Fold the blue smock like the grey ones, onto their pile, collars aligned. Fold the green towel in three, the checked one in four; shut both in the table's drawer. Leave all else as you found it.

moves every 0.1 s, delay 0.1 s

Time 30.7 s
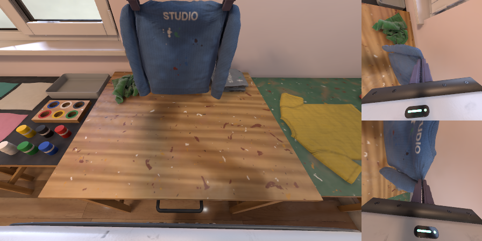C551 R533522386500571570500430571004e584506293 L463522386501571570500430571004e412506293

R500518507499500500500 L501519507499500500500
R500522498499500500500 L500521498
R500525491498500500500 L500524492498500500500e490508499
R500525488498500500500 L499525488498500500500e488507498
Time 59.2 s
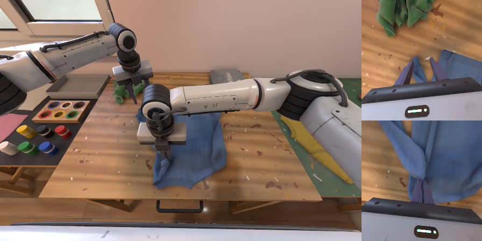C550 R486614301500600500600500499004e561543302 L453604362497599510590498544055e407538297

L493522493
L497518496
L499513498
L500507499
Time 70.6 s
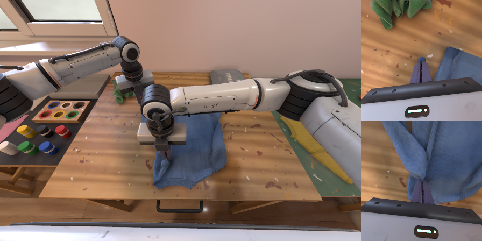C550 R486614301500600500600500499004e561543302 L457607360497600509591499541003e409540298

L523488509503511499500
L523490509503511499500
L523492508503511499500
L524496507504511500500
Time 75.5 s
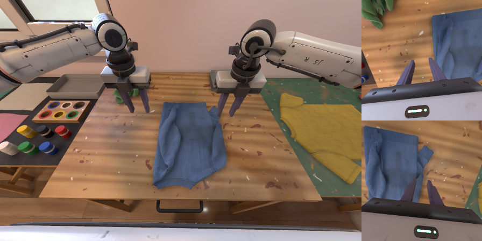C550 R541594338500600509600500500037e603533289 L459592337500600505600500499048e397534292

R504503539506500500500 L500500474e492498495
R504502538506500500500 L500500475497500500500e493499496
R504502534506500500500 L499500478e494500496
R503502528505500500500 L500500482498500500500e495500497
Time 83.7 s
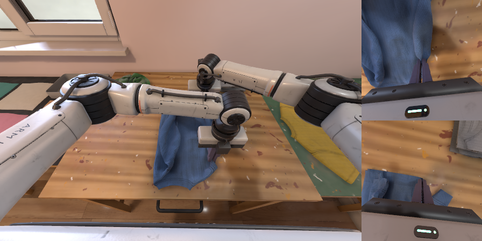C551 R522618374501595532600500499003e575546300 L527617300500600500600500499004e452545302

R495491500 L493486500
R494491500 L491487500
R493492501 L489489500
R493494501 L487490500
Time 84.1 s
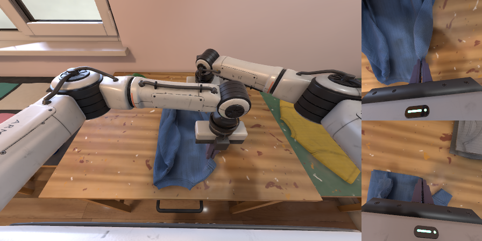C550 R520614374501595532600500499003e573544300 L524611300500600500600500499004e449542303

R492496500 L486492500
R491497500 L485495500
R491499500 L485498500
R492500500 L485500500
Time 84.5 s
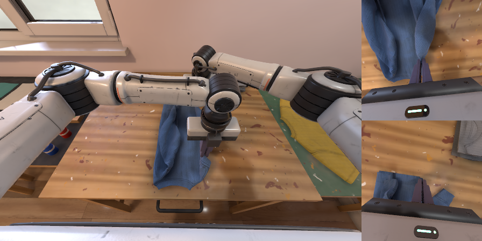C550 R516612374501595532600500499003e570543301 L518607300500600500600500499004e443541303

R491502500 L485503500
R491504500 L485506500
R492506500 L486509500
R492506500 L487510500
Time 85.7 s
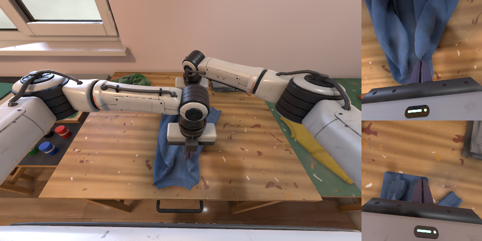C550 R509616374500595531600500500003e564545302 L506614300500600500600500499004e431544303

R500500500500500500510
R499499500500500500505
R498499500500500500514
R496499501
R495499501500500500516
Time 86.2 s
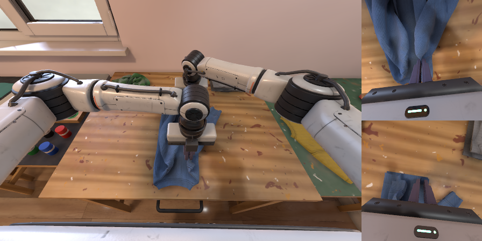C550 R508615374500595531600500500013e563545302 L506614300500600500600500499004e431544303

R494498500
R494497500500500500529
R494494500
R495489500500500500503
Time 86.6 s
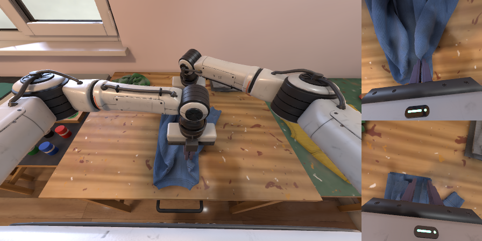C550 R506614374500595531600500500037e561544302 L506614300500600500600500499004e431544303

R497482499
R499477498500501500500
R506478496499503500500
R512483493498505501504
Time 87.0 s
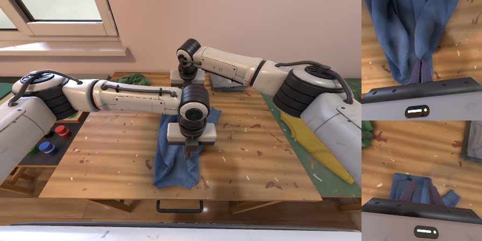C550 R505606374500595531600501499040e560541302 L506614300500600500600500499004e431544303

R519488491496507502500
R523490489495508502500
R524492488495508502500
R524492488495509502504
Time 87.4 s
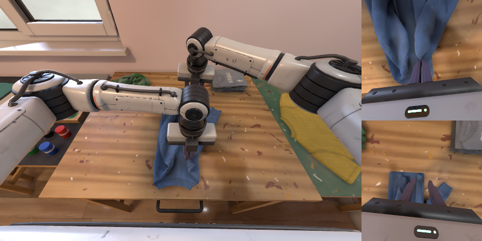C551 R513601370501597526599503488044e568538302 L506614300500600500600500499004e431544303

R524492489495509502500
R524492489495509502500
R524492488495509502500
R523492489495508501503
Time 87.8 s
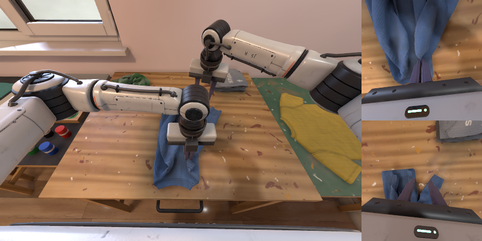C551 R525597364500598518596505472048e579536300 L506614300500600500600500499004e431544303

R519494491496506501500
R513496494497505501500
R507498497
hold
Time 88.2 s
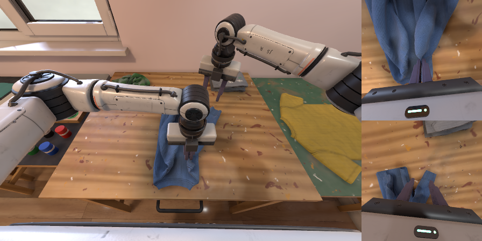C550 R531595361500599514594505465051e584535298 L506614300500600500600500499004e431544303

hold
hold
R503505500500502500497
R506510500499505499491
R510516501498508499500
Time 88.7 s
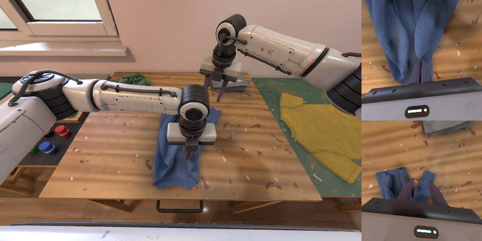C550 R532596361501599514593504463047e584536298 L506614300500600500600500499004e431544303

R512519502497510499493
R514523502497512499500
R514525502497513499500
R511525502498508499500
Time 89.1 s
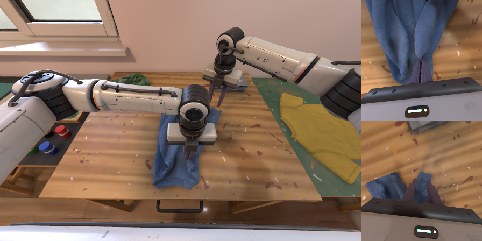C551 R539606362504600508584501446034e583540298 L506614300500600500600500499004e431544303

R506523501
R503518500500501500500
R502513500
R501507500
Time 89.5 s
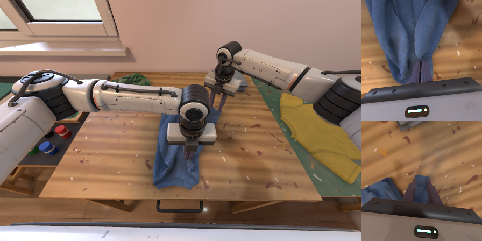C551 R540614362505600507583500444034e583544298 L506614300500600500600500499004e431544303

hold
hold
R500501500500499500497
R500505500
R500509500500500500500
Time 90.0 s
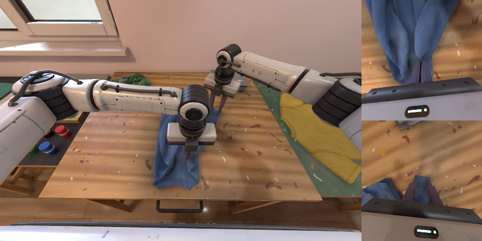C550 R540615362505600507583500444034e583544298 L506614300500600500600500499004e431544303

R500511500
R500510500
R500508501
R501505501
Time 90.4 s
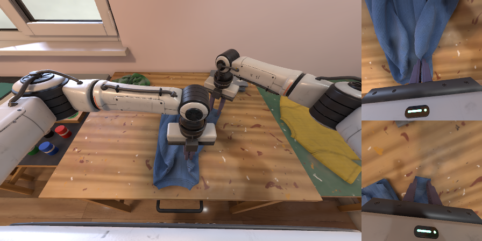C551 R540619362505600507583500444031e583546298 L506614300500600500600500499004e431544303

R501505500
L500501501
hold
R501504500
hold
R501504500500500500496
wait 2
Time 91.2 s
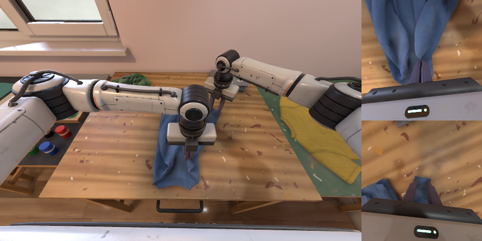C550 R540620363505600507583500445031e583547298 L506614301500600500600500499004e431544303

hold
hold
hold
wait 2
R501504500500500499495
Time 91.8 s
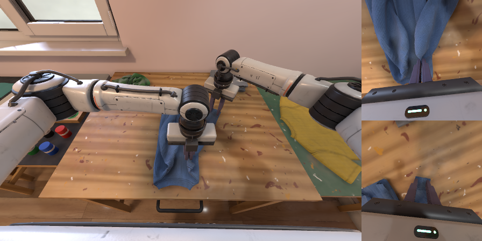C550 R540620363504600508583500445028e583547298 L506614301500600500600500499004e431544303

hold
R501504500500501500495
hold
R501504500500500500496
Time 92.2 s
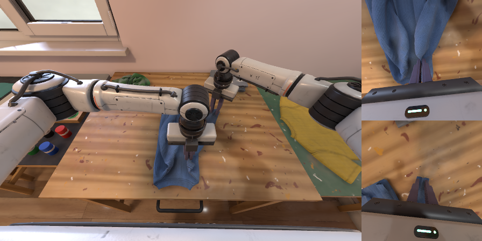C550 R540620363505600508583500444018e583547298 L506614301500600500600500499004e431544303

hold
R501505500500500499495
hold
R501504500499500500497
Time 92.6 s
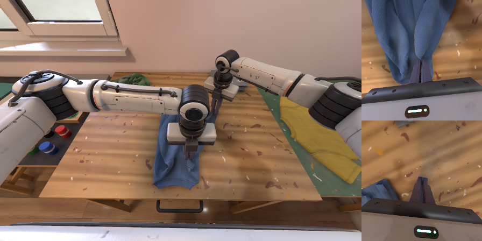C550 R540620363505600508583500444009e583547298 L506614301500600500600500499004e431544303

hold
hold
R501505500
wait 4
R501504500
hold
R501505500
hold
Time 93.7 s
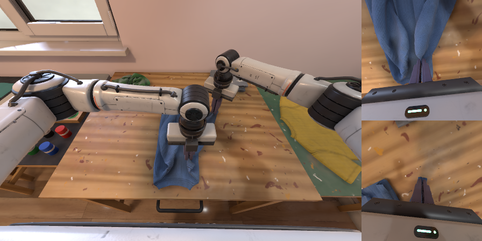C550 R540620363505600507583500444004e582547298 L506614301500600500600500499004e431544303

hold
hold
hold
R501504500
hold
R501505500
hold
hold
hold
hold
R501504500
hold
R501505500
hold
hold
hold
hold
R501504500
hold
R501505500
hold
hold
hold
hold
hold
R501504500
hold
R501505500
hold
hold
hold
hold
hold
R501504500
hold
R501505500
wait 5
R501504500
hold
hold
R500499500
R499496500
R498491500
R496485501
R494481501501499500500
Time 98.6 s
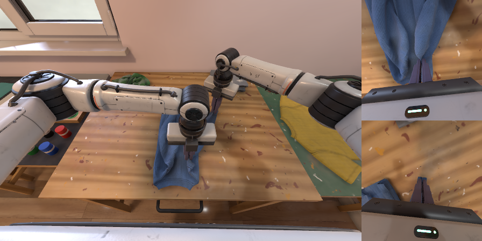C551 R540618362505600507583500444004e582546298 L506614300500600500600500499004e431544303

R490481502501497500500
R484484504502493500500
R478488506503489500500
R476491507503487500500
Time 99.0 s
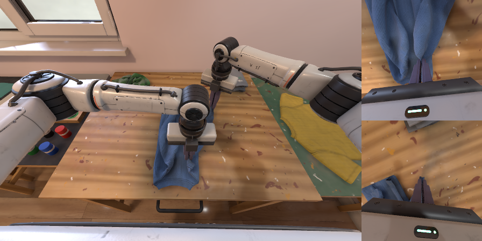C550 R535610364504599509586501449004e580542299 L506614301500600500600500499004e431544303

R475491507503487500500
R475492507503487500500
R474494506504487500500
R474499505504488500500
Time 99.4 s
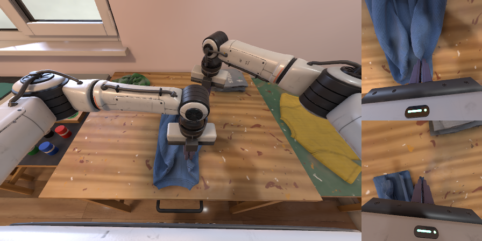C550 R525606367502599514594503467004e573540301 L506614301500600500600500499004e431544303

R474502504504489499500
R474504504504490498500
R474504504504490498500
R474504504504490498500
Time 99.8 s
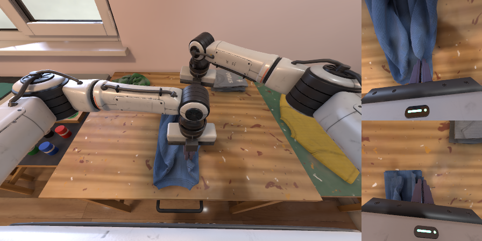C551 R513606368501598520599503483004e566540302 L506614301500600500600500499004e431544303

R475505503504490498500
R478509503503492498500
R483513503502495499500
R491514503
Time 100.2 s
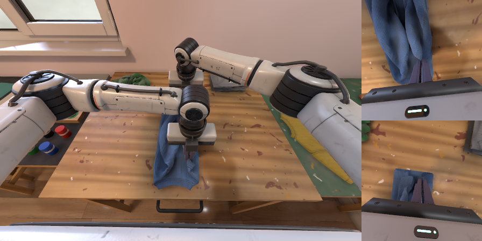C550 R502609370501597525600500498004e557541302 L506614301500600500600500499004e431544303

R499513502
R502511501
R503508500
R503504500
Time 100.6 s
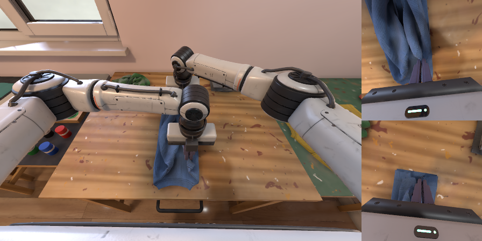C550 R500614371500597526600500499004e555544302 L506614301500600500600500499004e431544303

hold
hold
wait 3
L499500500500500500503
R500499500500500500508 L498500500500500500509
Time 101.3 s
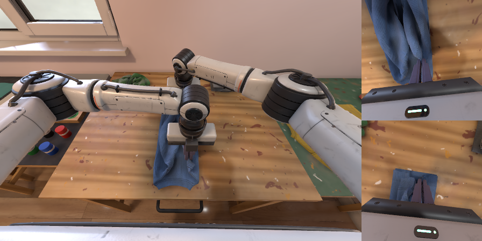C550 R501615371500597526600500499004e556544302 L506614301500600500600500499004e431544303

L497499500
R500498500500500500519 L497499500500500500522
R500498500 L496499500
R500497500500500500509 L495498500500500500508
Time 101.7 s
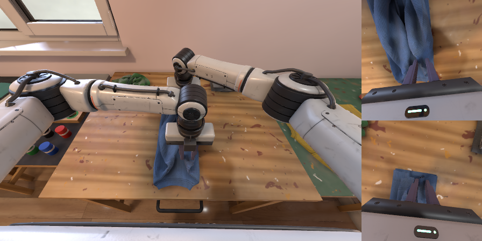C551 R501615371500596526600500499023e556544302 L504614301500600500600500499026e429544303

R500491500 L495491500
R500482499 L496482500
R502473498 L496472499
R505468496 L495467499500499500500
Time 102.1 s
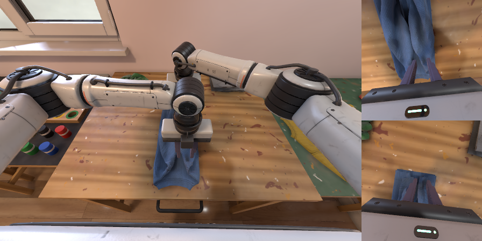C551 R501607370500596526600500499032e557540302 L502606300500600500600500499034e427541303

R512474491499496500500 L487474498499492500500
R520484486498491500503 L479485497499486499500
R525491482497489500500 L474492497499483498500
R527493481497489500500 L473494497499482498500
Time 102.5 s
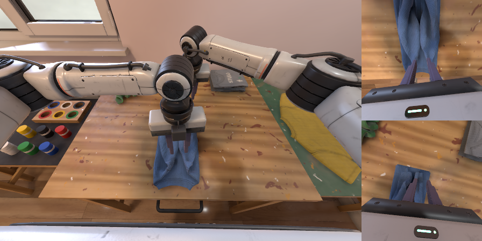C551 R508599366498597525600500508032e565537302 L496598300502600500599498514034e421537302

R526493481497489501500 L473495496499482499500
R527493481497489501500 L473495496499482499500
R527493480497489500500 L472495496499482499500
R526493481497489500500 L472495496498482499500e469496485
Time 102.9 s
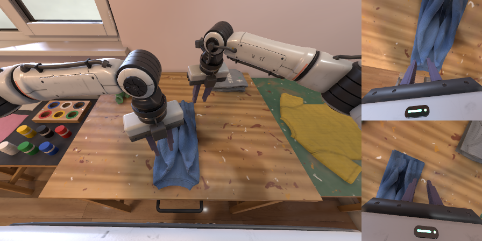C551 R521596356493598520596501527035e586536298 L482596298505600500590496543034e404537296

R526493481497489500497 L472495497499482499500
R527493481497490500497 L473495497499482499497
R527493481497490500497 L473495496499482499500
R525494480497489501497 L473495496499482499500
